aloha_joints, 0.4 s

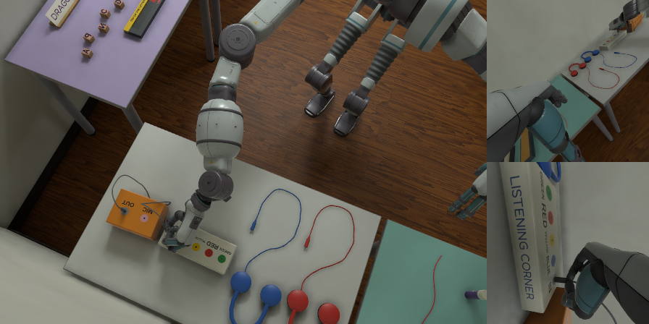R joints 123 10 -99 44 31 -45 16, 1158 -100 837, 51 -63 -59, 82 57 9, 0, tips 24 46 132, 27 70 134, 9 55 84. L joints 30 68 46 123 77 -99 16, 532 554 1002, 0 0 -100, -100 0 0, 119, tips 21 13 152, 30 -130 154, 6 -130 154. Torso joints 270. Base. Camera 1167 222 2106, -26 -20 -94, -61 79 0
[0.525, 1.184, 0.803, 2.148, 1.339, -1.723, 0.286, 1.00, 0.021, 0.013, 0.152, 0.030, -0.130, 0.154, 0.006, -0.130, 0.154, 2.152, 0.167, -1.731, 0.771, 0.537, -0.784, 0.278, 0.00, 0.024, 0.046, 0.132, 0.027, 0.070, 0.134, 0.009, 0.055, 0.084, 0.270, 0.000, 0.000, 0.000]

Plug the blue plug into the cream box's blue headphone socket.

[0.525, 1.184, 0.803, 2.148, 1.339, -1.723, 0.285, 1.00, 0.021, 0.013, 0.152, 0.030, -0.130, 0.154, 0.006, -0.130, 0.154, 2.153, 0.167, -1.729, 0.779, 0.539, -0.792, 0.278, 0.10, 0.024, 0.035, 0.134, 0.026, 0.081, 0.135, 0.008, 0.055, 0.093, 0.270, 0.000, 0.000, 0.000]
